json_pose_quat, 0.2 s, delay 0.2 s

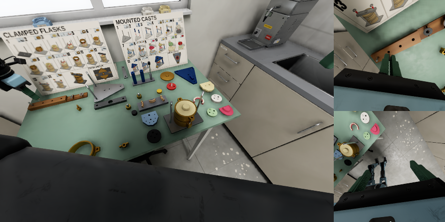R 395 -308 1234, 0 0 -100, 0 -100 0, 110. L 448 693 946, 0 0 -100, -21 -98 0, 6. Base. Head 8 54. Camera 171 11 1337, 58 8 -81, 14 -99 0
{"right": {"position": [0.395, -0.308, 1.234], "rotation": [0.001, -1.000, 0.000, 0.000], "gripper": 0.110}, "left": {"position": [0.448, 0.693, 0.946], "rotation": [0.001, 0.994, -0.106, 0.001], "gripper": 0.006}, "base": [0.000, 0.000, 0.000], "head": [0.141, 0.941]}

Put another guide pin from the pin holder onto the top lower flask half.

{"right": {"position": [0.395, -0.308, 1.233]}, "left": {"position": [0.454, 0.619, 0.988], "rotation": [-0.003, 0.994, -0.106, 0.000], "gripper": 0.000}, "head": [0.138, 0.940]}
